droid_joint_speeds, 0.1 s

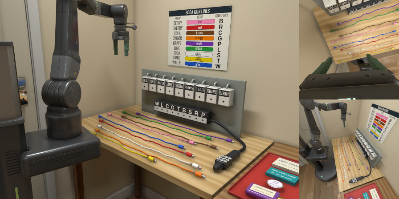R joints -37 20 71 0 89 37, 466 227 417, 0 0 -100, 0 -100 0, 110. Torso joints 478. Base. Camera -223 -1018 501, 56 79 -24, 81 -58 1

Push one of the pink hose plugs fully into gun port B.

[0.03, -0.18, 0.26, -0.17, -0.26, -0.03, 0.00, 0.000, 0.000, 0.000, 0.00]
